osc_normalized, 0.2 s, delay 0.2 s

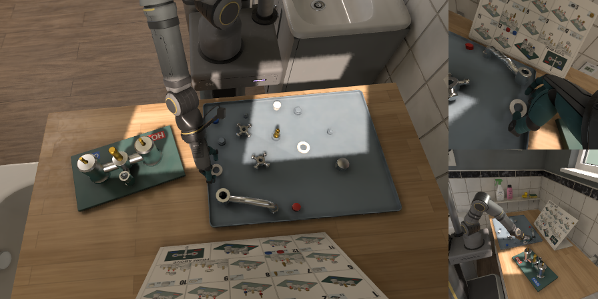R 466 -42 861, 6 37 -93, 99 -16 0, 26, tips 13 13 91, 13 66 91, 6 36 63. Base. Camera 747 -16 1600, -42 0 -91, 7 100 -3

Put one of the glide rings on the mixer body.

[-0.002, 0.002, -0.023, 0.000, 0.000, 0.000, 0.35, 0.000, 0.000, 0.000, 0.000, 0.000, 0.000, 0.000, 0.000, 0.000, 0.000, 0.000, 0.000]
